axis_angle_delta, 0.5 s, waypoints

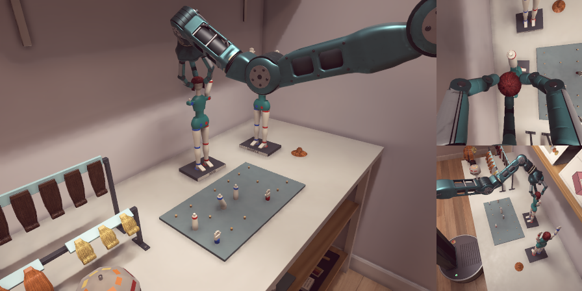R 730 -24 355, 17 -37 -91, -79 50 -35, 42, tips 0 -29 151, 25 15 153, -26 15 153. Base. Camera -10 674 596, 61 -66 -44, -74 -67 -2

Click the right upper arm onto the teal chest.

position: 0.0 0.0 0.0; rotation: -0.02 0.99 0.10 0.1; gripper: 5.2; thumb: 0.0 -0.5 0.1; index: 0.5 0.3 0.0; middle: -0.4 0.2 0.0
base: 0.0 0.0 0.0
